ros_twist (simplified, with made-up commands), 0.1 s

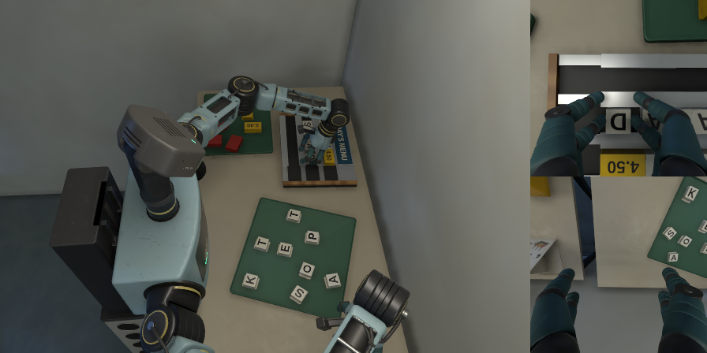R 427 -262 302, 0 0 -100, 0 100 0, 112, tips 19 -66 131, 19 66 131, -19 66 131, -19 -66 131. L 448 432 40, -37 3 -93, 7 100 0, 37, tips 19 27 131, 19 -27 131, -19 -24 131, -19 24 131. Base. Camera 225 -491 1162, 5 60 -80, 100 -8 0

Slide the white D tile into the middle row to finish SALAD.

right_twist: {linear: {x: 0.000, y: 0.000, z: 0.000}, angular: {x: 0.00, y: 0.00, z: 0.00}}
right_gripper: {position: 0.112}
right_thumb: {thumb_x: 0.000, thumb_y: 0.000, thumb_z: 0.000}
right_index: {index_x: 0.000, index_y: 0.000, index_z: 0.000}
right_middle: {middle_x: 0.000, middle_y: 0.000, middle_z: 0.000}
right_ring: {ring_x: 0.000, ring_y: 0.000, ring_z: 0.000}
left_twist: {linear: {x: 0.000, y: 0.000, z: 0.031}, angular: {x: 0.00, y: 0.00, z: 0.00}}
left_gripper: {position: 0.040}
left_thumb: {thumb_x: 0.000, thumb_y: 0.000, thumb_z: 0.000}
left_index: {index_x: 0.000, index_y: 0.000, index_z: 0.000}
left_middle: {middle_x: 0.000, middle_y: -0.012, middle_z: 0.007}
left_ring: {ring_x: 0.000, ring_y: 0.020, ring_z: -0.001}
cmd_vel: {linear: {x: 0.000, y: 0.000}, angular: {z: 0.00}}
